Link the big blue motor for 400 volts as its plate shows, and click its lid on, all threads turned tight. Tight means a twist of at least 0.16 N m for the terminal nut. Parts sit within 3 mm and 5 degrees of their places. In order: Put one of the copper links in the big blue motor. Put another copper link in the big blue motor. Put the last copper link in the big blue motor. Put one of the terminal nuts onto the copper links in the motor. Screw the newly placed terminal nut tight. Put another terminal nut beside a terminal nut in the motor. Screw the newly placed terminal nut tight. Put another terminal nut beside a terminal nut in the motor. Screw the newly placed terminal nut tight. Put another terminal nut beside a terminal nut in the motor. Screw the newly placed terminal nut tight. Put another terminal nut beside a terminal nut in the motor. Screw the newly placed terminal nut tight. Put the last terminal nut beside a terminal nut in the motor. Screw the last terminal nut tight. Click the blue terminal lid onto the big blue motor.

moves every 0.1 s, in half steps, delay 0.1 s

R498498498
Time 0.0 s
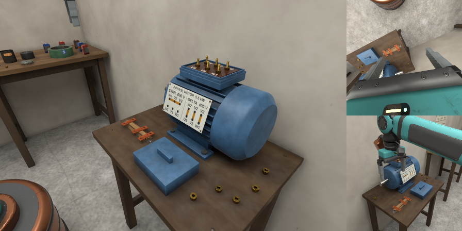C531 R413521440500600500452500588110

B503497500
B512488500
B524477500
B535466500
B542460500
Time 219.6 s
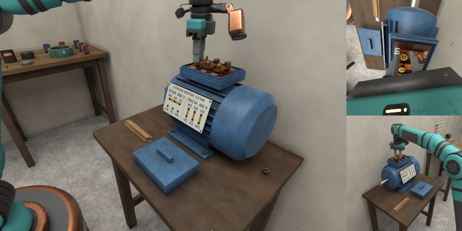C531 R522548417500600500540500592028

R498498500500352500500
R498498500500352500500
R498498500500352500500
R496496499500352500500
R498498500500354500500
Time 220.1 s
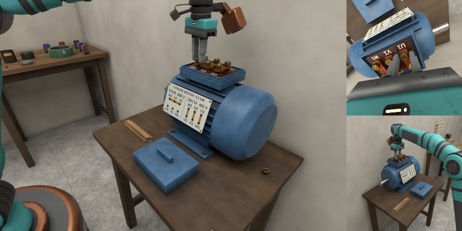C531 R522548417500600500443500582028

R498498500500354500500
R498498500502354500500
R498498500502352500500
R498496500500352500500
R498496500500352500500
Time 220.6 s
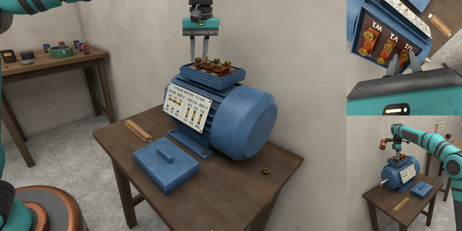C531 R521548417500600500400500495028

R498496500500354500500
R498498500500354500500
R498498500500354500500
R498498500498354500500
R498498500498408500500
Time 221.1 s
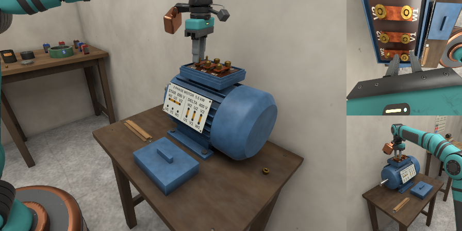C531 R521548417501600501452501412028

R498498500500496500500
R498498500500580502472
R498498500500628502500
R498498502500644500500
R498498502500648500500
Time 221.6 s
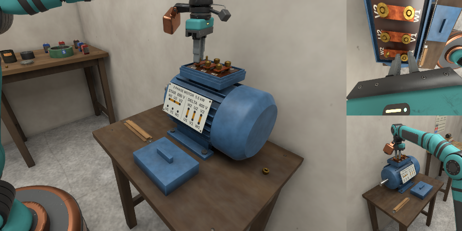C531 R521548417500600500440500420019

R498498502500648498500
R498498502500648498500
R500498502500648498500
R500498502500648498500
R500498502500648498500
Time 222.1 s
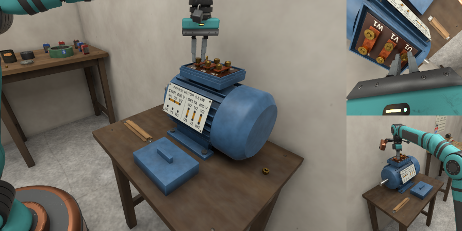C531 R521548417500600500400500509019

R500498502500648498500
R500498502500648498500
R500498502500648498500
R500498502500648498500
R502498500500648498500
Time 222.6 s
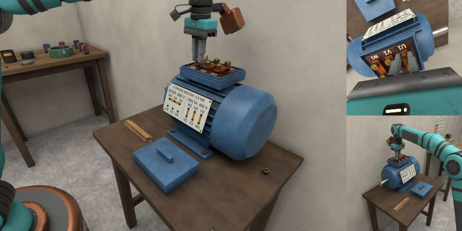C531 R521548417500600500455500589019

R502498500500648498500
R502498500500648500500
R502498500500648500500
R500498500500648500500
R500498500498648500500
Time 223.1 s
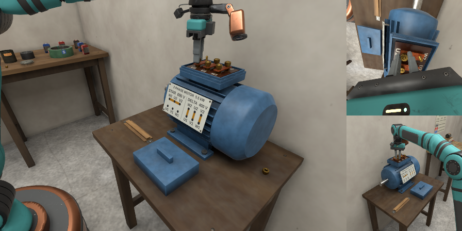C531 R521548417499600501552500585019

R500498500498648500500
R500498500498648500500
R500498498500648500500
R500498498500648500500
R500498498500648500500
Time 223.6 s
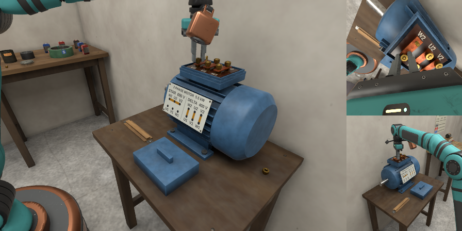C531 R521548418500600500600500500019

R500498498500636500500
R498498500500594500500
R498498500500552500500
R498498500500518500500
hold
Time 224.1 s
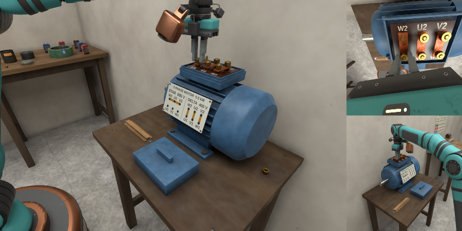C531 R521548417500600500576500435019

hold
R498498500500456500510
R498496500500410500509
R498496500500370500500
R498496500500356500500
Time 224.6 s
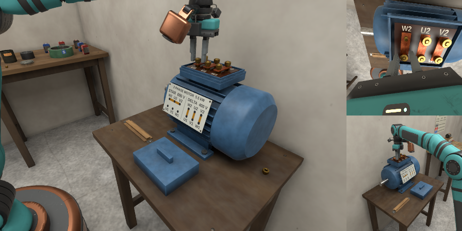C531 R522548417500600500590500456028

R498498500500354500500
R498498500500354498500
R498498500500354498500
R496496499500352498500
R496496499498352498500
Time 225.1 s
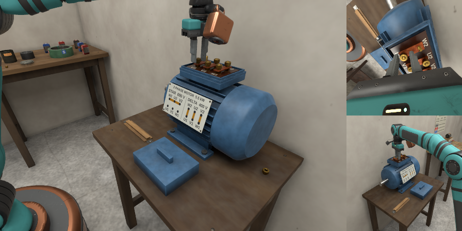C531 R522548417500600501585500552028

R498498500498352498500
R498498500500352498500
R498498500500354500500
R498498500500354500500
R498496500500354500500
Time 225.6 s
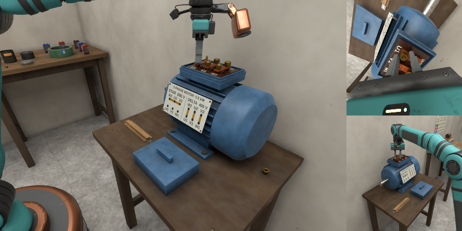C531 R522548417500600500500500600028

R498496500500352500500
R498496500500352500500
R498498500500352500500
R498498500500354500500
R496498499502354500500
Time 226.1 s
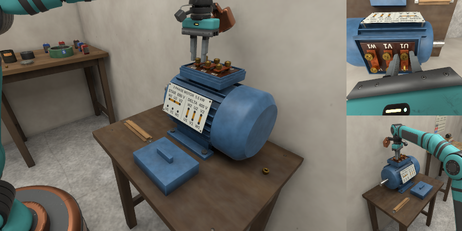C531 R522548417500600500415500553028

R498498500502354500500
R498498500500352500500
R498498500500352500500
R498498500500352500500
R498496500500354500500
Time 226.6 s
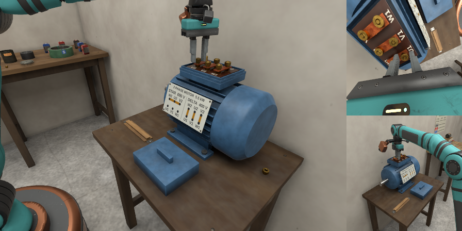C531 R521548417501600500410500455028

R498496500500354500500
R498496500500354500500
R498498500500408500500
R498498500500496500500
R498498500498580500472
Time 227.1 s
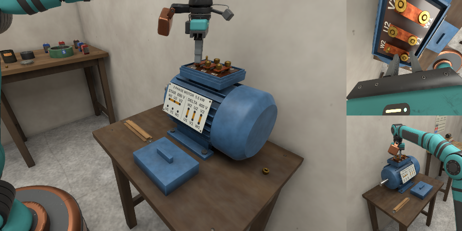C531 R522548417500600501479501402028

R498498500500628502500
R498498500500644500500
R498498502500646500500
R498498502500648500500
R498498502500648500500
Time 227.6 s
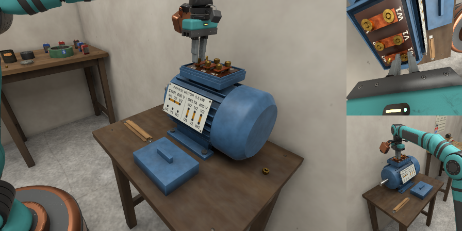C531 R521548417500600500413500451019

R500498502500648498500
R500498502500648498500
R500498502500648498500
R500498502500648498500
R500498502500646498500
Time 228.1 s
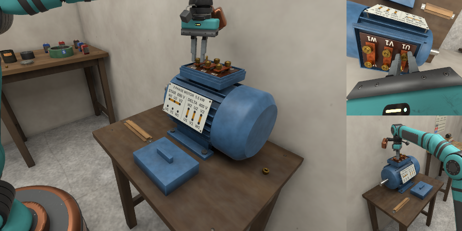C531 R521548417499600500412500548019

R500498502500646498500
R502498502500646498500
R502498500500648498500
R502498500500648498500
R502498500498648498500
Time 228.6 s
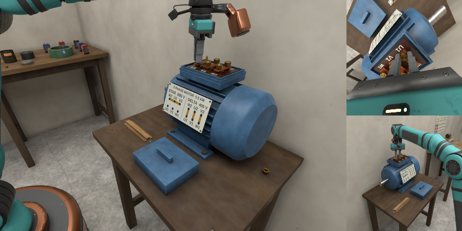C531 R521549417499600500494499600019

R502498500498648500500
R500498500498648500500
R500498500500648500500
R500498500500648500500
R500498500500648500500
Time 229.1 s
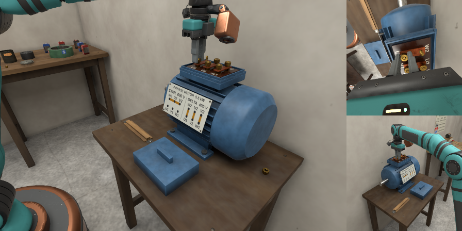C531 R521549417500600500582500557019

R500498498500646500500
R500498498500646500500
R500498498500646500500
R500498498500634500500
R498498498500594500500
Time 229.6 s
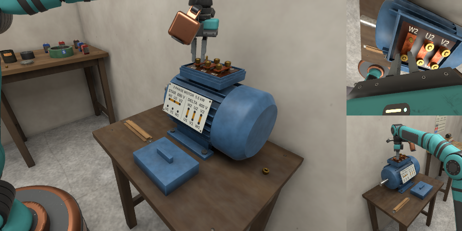C531 R521549418500600500592500461019

hold
R498498500500518500500
hold
hold
R498498500500454500510
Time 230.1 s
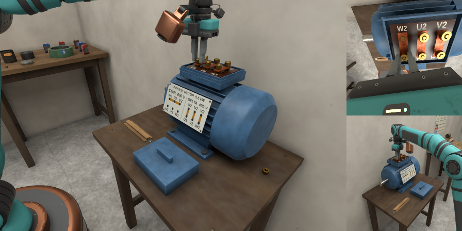C531 R521549417500600500575500434019

R498498500500408500509
R498498500500368500500
R498496500498356500500
R498496500498352500500
R498496500498350498500
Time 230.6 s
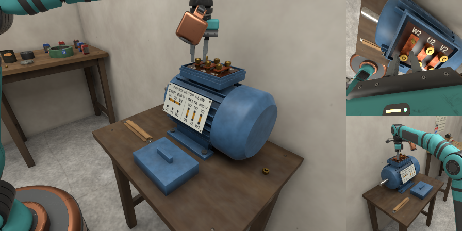C531 R522549417500600500600500496028

R498498500500350498500
R496498499500350498500
R496498499500352500500
R498496500500350500500
R498496500500350500500
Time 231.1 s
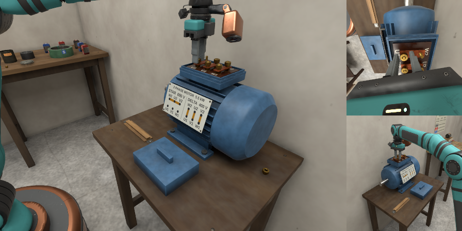C531 R521549417500600500555500583028

R498496500500350500500
R496498499500352498500
R498498500500352498500
R498498500500350500500
R498498500500350500500
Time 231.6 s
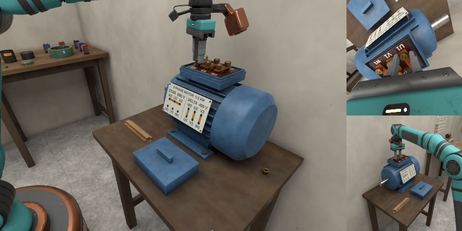C531 R521549417500600500457500590028

R498498500500350500500
R498498500502350500500
R498496500502350500500
R498496500500350500500
R498498500500352500500
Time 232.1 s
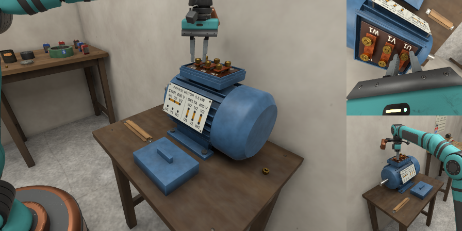C531 R521549417500600500400500509028

R498498500500352500500
R498498500500356500500
R498498500500392500500
R498496500500436500472
hold
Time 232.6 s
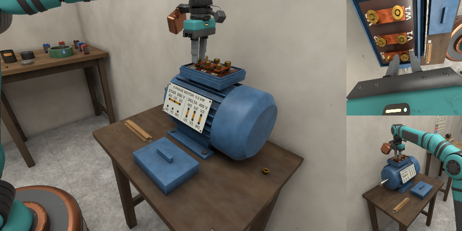C531 R521549417501600501434501425027

hold
hold
R500496500500506500500
R500496500500542500500
R500496500500586500500
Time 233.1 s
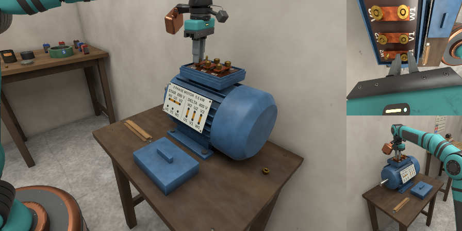C531 R521549417500600500438500422018

R500498500500624500500
R500498500500642500500
R500498500500648500500
R500498500500650500500
R500498500500650498500
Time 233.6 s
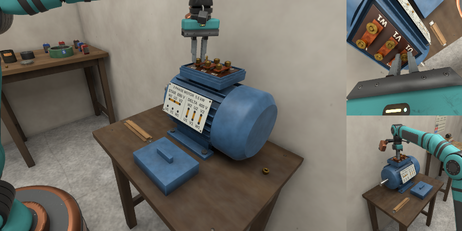C531 R521549417500600500400500493018

R500498500500650498500
R500498500498650498500
R500498500498650500500
R500498500498650500500
R500498500500650500500
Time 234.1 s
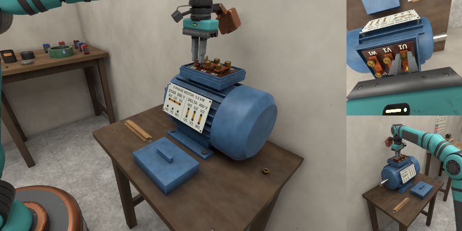C531 R521549417499600500442500581018

R500498500500650498500
R500498500498650498500
R500498500498650498500
R500498500498650500500
R500498500500650500500
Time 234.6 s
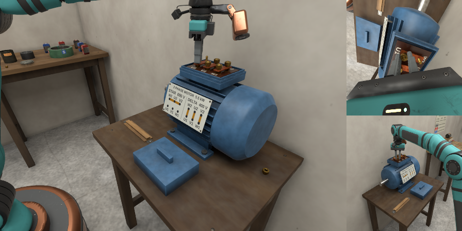C531 R521549417500600500538500592018

R500498500500650500500
R500498500500650500500
R500498500500650500500
R500498500500650500500
R500498500500650500500
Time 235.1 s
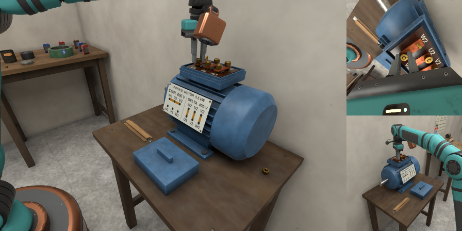C531 R521549417500600500599500517019

R500496500500648500500
R500496500500614500500
R500496500500570500500
hold
hold
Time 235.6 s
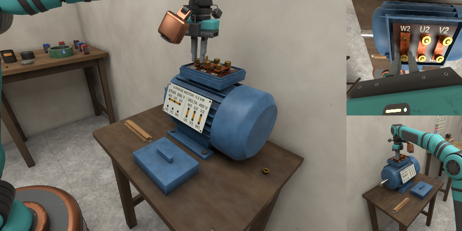C531 R521549418500600500582500442019

hold
hold
R498498498500502500513
hold
hold
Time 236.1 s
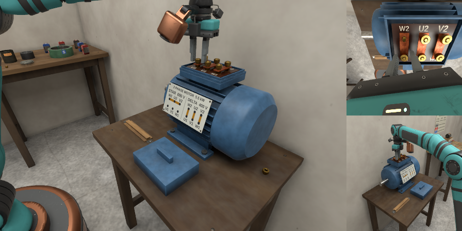C531 R522549417500600500580500440032

hold
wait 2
R498474500
R501454494
R522440468500498498500
R549444437503496497500
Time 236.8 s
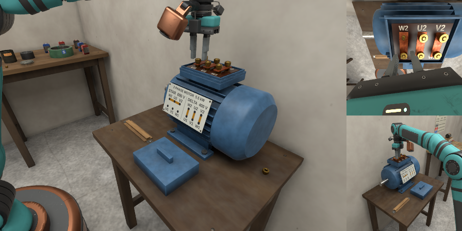C531 R522545417500600500580500440032

R577462405505490495500
R594478386510484494500
R603492374512478492500
R603496370514474491500
R605504372517470489500
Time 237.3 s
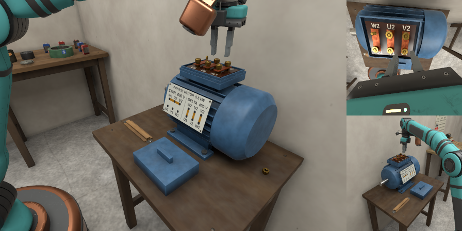C531 R538539398503600506585501448032

R603512374517468489500
R602528377519466490500
R597544380521466490500
R591568389521466490500
R580590399522466493500
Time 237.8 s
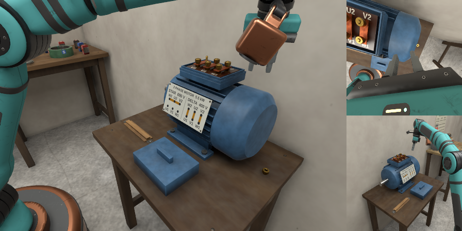C531 R559544373506598520595501468032

R566612417520466492500
R552632434522468495500
R537646453519470496500
R523654470519472498500
R514660483517474498500
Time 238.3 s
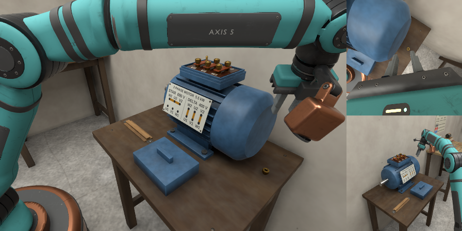C531 R571569358503594535600500491032

R506662493515476499500
R498658498511482498500
R496650501506488499500
R496620501
R496590501
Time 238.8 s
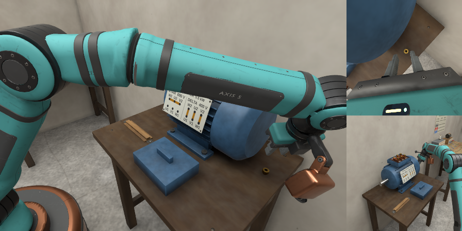C531 R572601357498590544600500505032

R498552500
R498524502500500500500
hold
hold
hold
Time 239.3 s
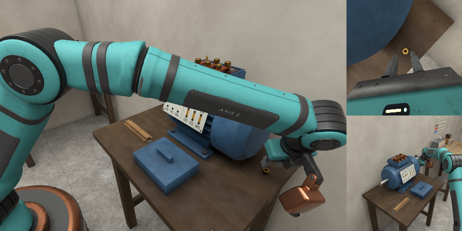C531 R572610357498590544600500506032

hold
hold
hold
R498494502
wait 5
R499514506
R501530513
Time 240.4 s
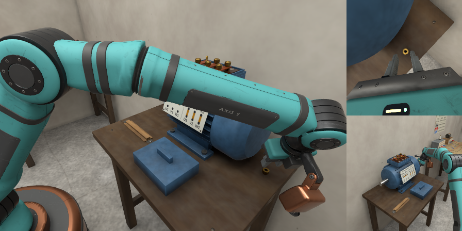C531 R572610357498590544600500506032

R502548517
R502552517
R499546512
R498538508
R497522505
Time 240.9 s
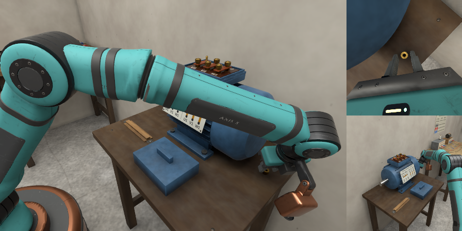C531 R573619360498590544600500506032

R498510502
hold
hold
R498498502500500500468
hold
hold
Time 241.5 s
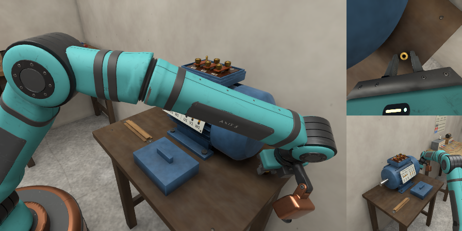C531 R573621360498590544600500506031

hold
R498496500
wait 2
R498476500
R496450499
R487410493500498500500
R479380485500496500500
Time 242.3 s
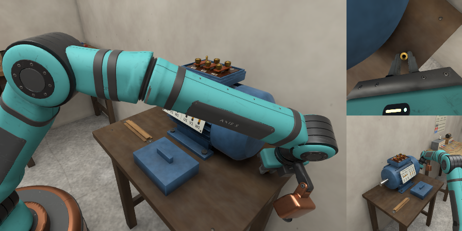C531 R573619360498590544600500506019

R468356476500490500500
R462344471500484500500
R456340467500478500500
R454338469500474500500
R450338474500470500500
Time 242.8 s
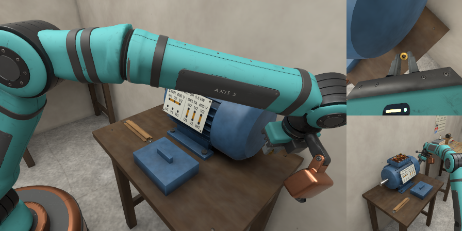C531 R568593355495590543599500513019

R448336484500468500500
R444338502500466500500
R440342521500466500500
R436354549500464502500
R434368575502464502500
